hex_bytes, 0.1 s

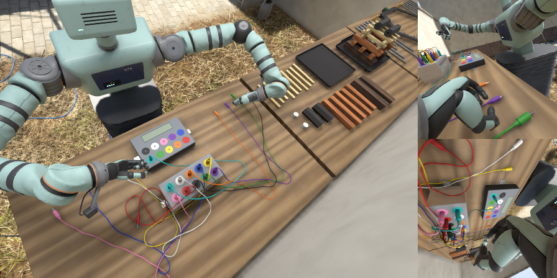R -97 552 179, 99 10 7, -12 69 71, 11, tips 14 23 90, 14 56 92, 5 36 62. L 234 723 598, -36 84 41, 79 4 61, 10, tips 14 -23 90, 14 -56 91, 5 -37 62. Base. Camera 1584, 12 88 46, 99 -14 0

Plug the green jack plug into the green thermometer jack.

800800800800800800DE88008008008008008008008008007FA89182F8078317DBDF3800800800800800800800800800800800800
